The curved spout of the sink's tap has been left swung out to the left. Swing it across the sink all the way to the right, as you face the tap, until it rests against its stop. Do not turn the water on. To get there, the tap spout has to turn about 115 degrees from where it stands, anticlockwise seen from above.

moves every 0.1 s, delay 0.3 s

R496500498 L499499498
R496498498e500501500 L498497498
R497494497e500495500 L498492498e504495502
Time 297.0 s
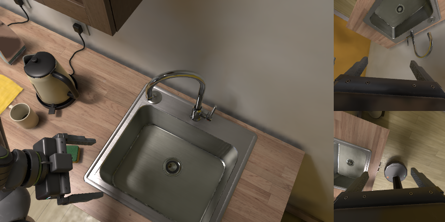C565 R529678207500600500492500400110e467650176 L461655288565574519478494597110e384649327

R497488497e501489500 L498486498e505489502
R496482497e501484500 L498481498e505483503
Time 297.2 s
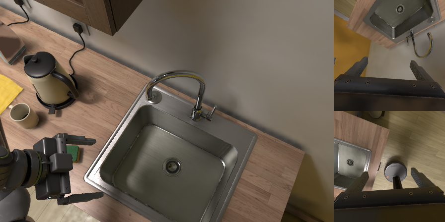C565 R528678207500600500492500400110e467650176 L461655288565574519478495597110e384649326

R496477497e503484499 L499476498e501478499
R496473498e502482498 L499472498e495473495
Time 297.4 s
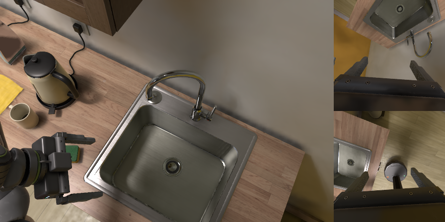C565 R529675207500600500492500400110e467647176 L461652288565574519478495597110e384646326

R497475498e501480499 L499473498e498474497
R497478497e501480500 L498476498e504480502
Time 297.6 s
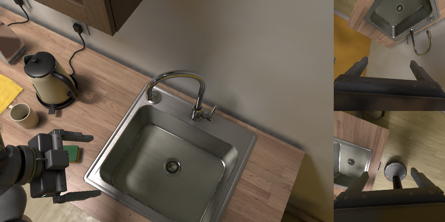C565 R528670207500600500492500400110e468642175 L461647288565574519478494597110e383641326

R497479498e501480500 L499477499e505481503
R497479499e500480501 L499478499e505481503
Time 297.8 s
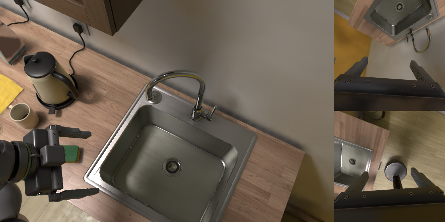C565 R528664207501600500491500400110e468637175 L461641288565574519478494597110e381634324

R497478499e500480500 L499478499e503480502
R497477498e500480500 L498477498e503479501
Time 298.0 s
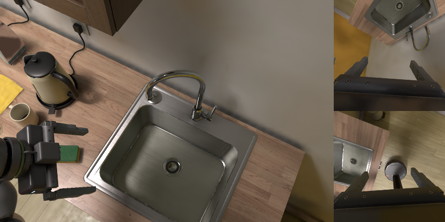C565 R528658207500600500491500400110e468632175 L461635288565574519478494597110e382629325

R497477497e500480500 L498476498e503479501
R496478497e500480500 L498476498e504479502
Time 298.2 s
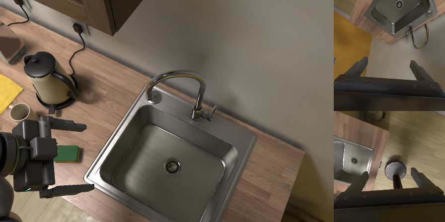C565 R528654207500600500491500400110e468627175 L462631289565574519478494597110e382625325

R497479497e501481500 L499478498e506481503
R497480498e501481500 L499479498e507482504
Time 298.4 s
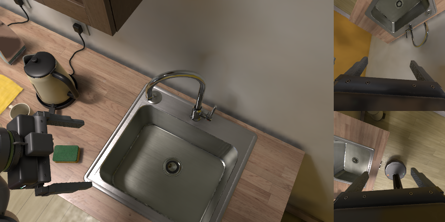C565 R528649207501600500491500400110e468622175 L461626288565574519478494597110e381619324

R497483498e500481501 L499481499e510485507
R497488498e499482502 L498486499e513490509
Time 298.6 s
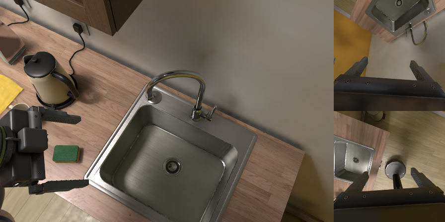C565 R528644207500600500491500400110e468617175 L461621288565574519478494597110e382614325

R496493498e499490502 L498493498e509496506
R496498498
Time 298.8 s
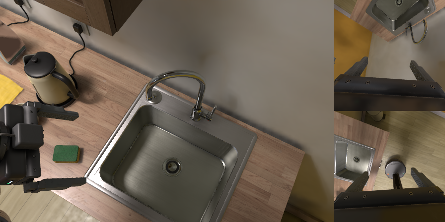C565 R529640207500600500491500400110e468613175 L461617288565574519478494597110e383611326

hold
hold
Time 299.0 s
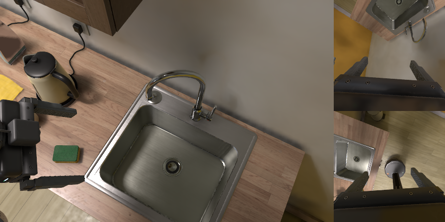C565 R529638207500600500492500400110e467610176 L461615288565574519478495597110e385609327

L499498498500500500460
L503499499498499501460
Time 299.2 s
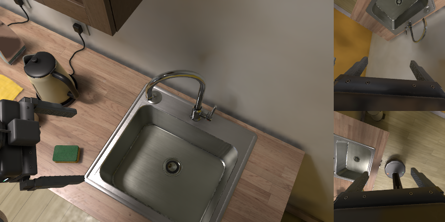C565 R529638207500600500492500400110e468610176 L461616288565574519478495597110e384609327

L509500499494498502460
L518502500489497503460
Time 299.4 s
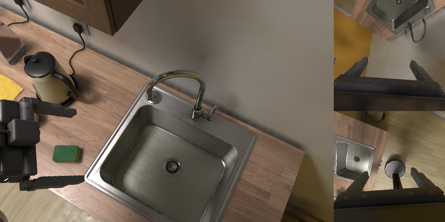C565 R529638207500600500492500400110e468610176 L461615288565574519478495597110e384609327

L528506501484495505500
L538513502479492507500
